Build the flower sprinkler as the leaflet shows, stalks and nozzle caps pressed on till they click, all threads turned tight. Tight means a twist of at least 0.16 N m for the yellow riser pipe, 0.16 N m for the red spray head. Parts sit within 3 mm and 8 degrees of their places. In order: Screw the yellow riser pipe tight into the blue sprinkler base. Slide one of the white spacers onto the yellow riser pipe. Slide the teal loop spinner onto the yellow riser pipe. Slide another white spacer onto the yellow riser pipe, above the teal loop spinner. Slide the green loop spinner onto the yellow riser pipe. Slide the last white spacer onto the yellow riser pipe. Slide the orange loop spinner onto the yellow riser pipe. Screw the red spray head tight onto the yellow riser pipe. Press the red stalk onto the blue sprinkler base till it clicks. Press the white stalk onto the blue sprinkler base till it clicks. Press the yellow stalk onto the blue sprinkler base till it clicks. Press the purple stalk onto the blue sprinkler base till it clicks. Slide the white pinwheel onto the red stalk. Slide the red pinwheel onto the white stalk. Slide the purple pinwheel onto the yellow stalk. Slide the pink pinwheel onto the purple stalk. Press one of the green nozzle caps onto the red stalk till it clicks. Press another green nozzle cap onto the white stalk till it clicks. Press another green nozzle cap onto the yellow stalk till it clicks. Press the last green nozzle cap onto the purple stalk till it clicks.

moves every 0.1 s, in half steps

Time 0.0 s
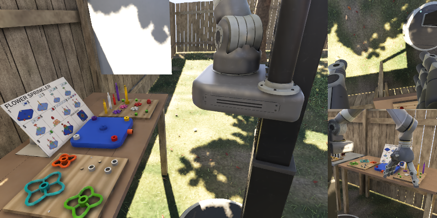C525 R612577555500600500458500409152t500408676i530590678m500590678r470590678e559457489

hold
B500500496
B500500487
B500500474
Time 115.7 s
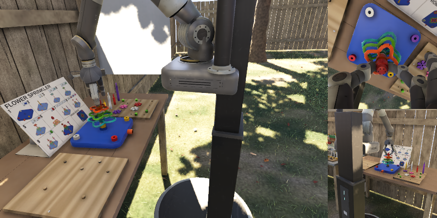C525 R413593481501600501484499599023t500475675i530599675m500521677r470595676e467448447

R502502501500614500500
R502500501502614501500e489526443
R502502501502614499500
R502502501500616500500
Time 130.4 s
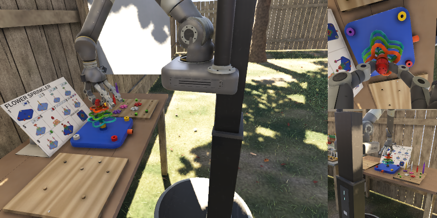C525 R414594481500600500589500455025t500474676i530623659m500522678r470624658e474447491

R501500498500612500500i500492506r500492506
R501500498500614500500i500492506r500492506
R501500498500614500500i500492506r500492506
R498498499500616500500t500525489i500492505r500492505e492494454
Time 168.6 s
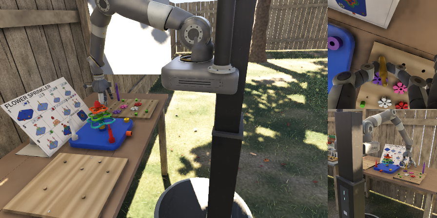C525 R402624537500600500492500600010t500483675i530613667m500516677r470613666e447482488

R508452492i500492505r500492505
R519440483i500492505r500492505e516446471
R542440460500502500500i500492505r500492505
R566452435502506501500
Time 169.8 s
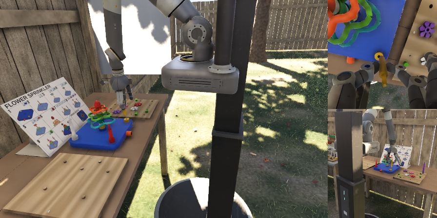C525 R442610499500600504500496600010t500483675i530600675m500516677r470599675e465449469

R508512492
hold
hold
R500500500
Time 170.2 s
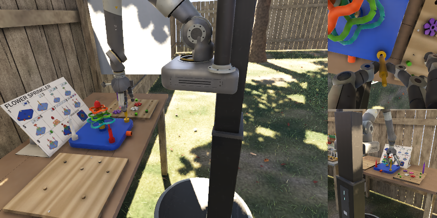C525 R443612498500600503500497600010t500483675i530600675m500516677r470599675e464450470

hold
R499502498502500501500
R499504498504500499500
R501506498504500499500
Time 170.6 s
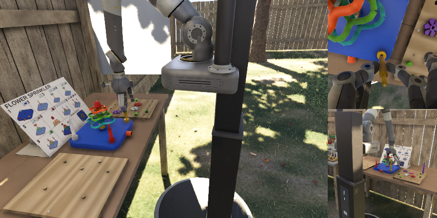C525 R443612498500600505500495600010t500483675i530600675m500516677r470599675e463450468

R500506500
R500506500
R500508500
R500512500
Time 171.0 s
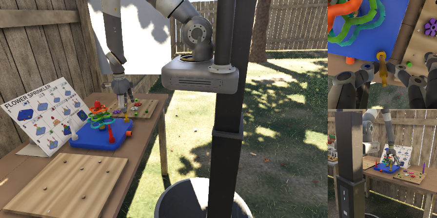C525 R443614497500600506500494600010t500483675i530600675m500516677r470599675e462452468

R500512500
R500510500
R500510500
R500510500
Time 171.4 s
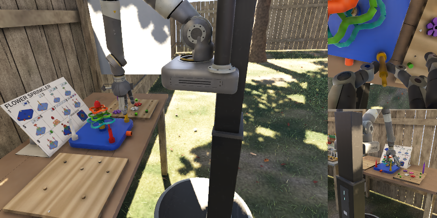C525 R443617497500600506500494600010t500483675i530600675m500516677r470599675e461453470

R500510500
R500512500
R500514500
R500518500
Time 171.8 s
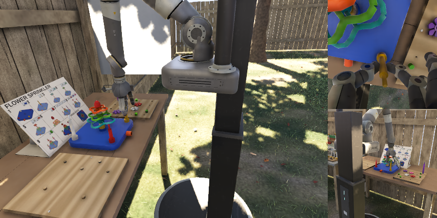C525 R443618497500600506500494600010t500484674i530600675m500516677r470599675e460454471

R500520500
R499500502500500500500
hold
hold
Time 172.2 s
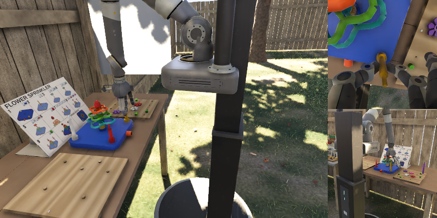C525 R443618497500600506500494600010t500483675i530600675m500516677r470599675e460454471

hold
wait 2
R500498500
R500496500
R500496500
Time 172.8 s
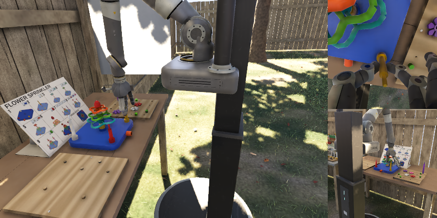C525 R443618497500600506500494600010t500483675i530600675m500516677r470599675e461454471

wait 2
R500498500t500514495m500478491
Rt500501500m500499500
R500500500t500499500m500501500
R500498500t500498499m500502499
R499488502t500497499m500503499
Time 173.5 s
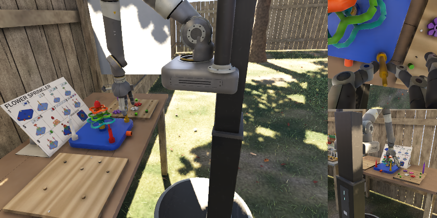C525 R443617497500600506500494600015t500481675i530600675m500519678r470599675e461454471

R500470500t500492500i500507496m500507500r500507496
R500444500t500487500i500514491m500510500r500514491
R502426501t500489501i500514491r500519487
R497428510t500494500i500514490m500504500
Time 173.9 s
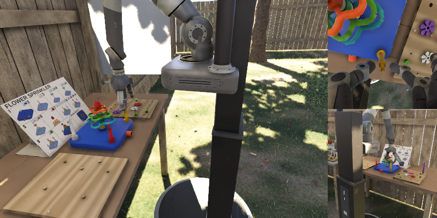C525 R443606498499600506500494600034t500470675i530611668m500528678r470612667e468446464

R491442525498502499500i500513490r500512491
R480456557498506499500r500507494
R472464588499508498500i500506495r500505496
R466472609499508498500t500500501
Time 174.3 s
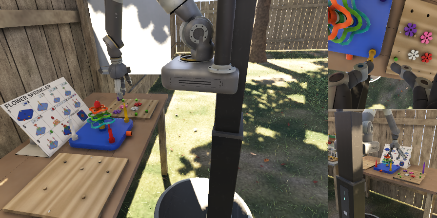C525 R439595509500600505504495600037t500469675i530623658m500529678r470622660e471443464

R461480618498508499500r500504497
R461488620498510501500r500502498
R461492620498510501500
R461496620500510500500
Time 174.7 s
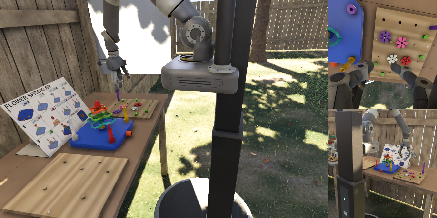C525 R430592536501600502511497599037t500468676i530624657m500529678r470625657e465450477

R461498620500510500500
R461502620499510502500
R461506620499510502500
R461510618499510502500
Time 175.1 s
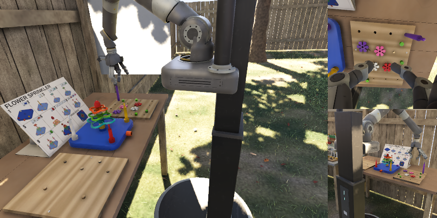C525 R421592563501600501519499598037t500469676i530624657m500529678r470625657e459464493

R460516615499510502500
R465522602499508504500
R472530586499506504500
R481542553501504502500
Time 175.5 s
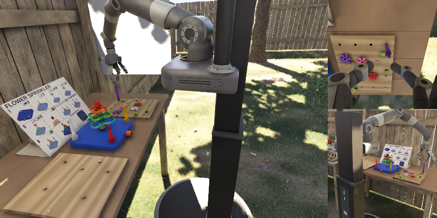C525 R414597585501600499525501597037t500469676i530624657m500529678r470625657e457483509

R489554524
R495568505
R498578499
R500566500
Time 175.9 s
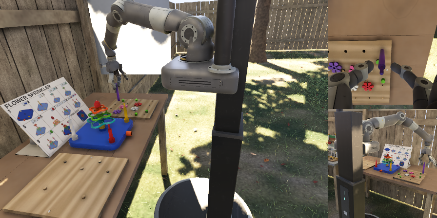C525 R413611589501600500526500597037t500469676i530624657m500529678r470625657e456494514

R498540499
R499516498
hold
R500500500
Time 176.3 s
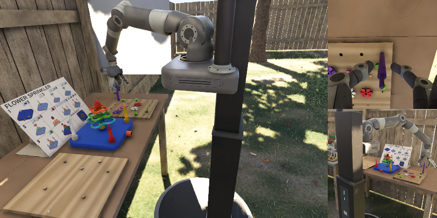C525 R413617588500600500526500597037t500469676i530624657m500529678r470625657e456498515

hold
R502502501t500505500m500497501
R502514501t500506500m500496501
R502530501t500506500m500495500
R500536500t500506500m500494500
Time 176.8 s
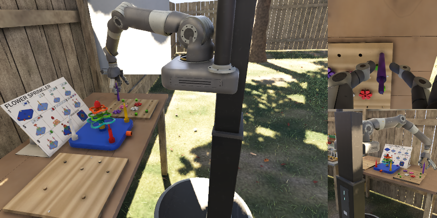C525 R413620589500600500526500597029t500473676i530624657m500525678r470625657e456500516

R500532500t500506500m500494500
R500522500t500506500m500495500
R500512500t500506500m500494500
Rt500506500m500494500
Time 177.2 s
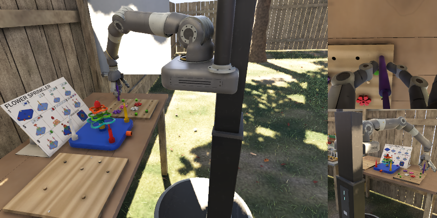C525 R413626589500600500526500597016t500480676i530624657m500519678r470625657e455504517

Rt500503500m500494500
Rt500510496i500499501m500485494r500497502
Rt500520490i500495504m500470484r500493506
Rt500528485i500491507m500459475r500493506
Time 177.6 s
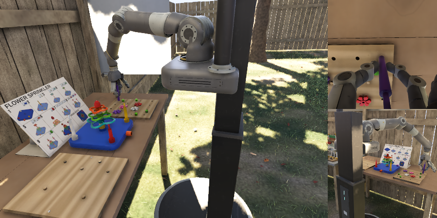C525 R413626589500600500526500597011t500482676i530623659m500516678r470622659e455504517

Ri500492506m500460476r500492506
Rt500527486i500492506m500459476r500492506
Ri500492505r500492506
R501498498i500492505r500492505
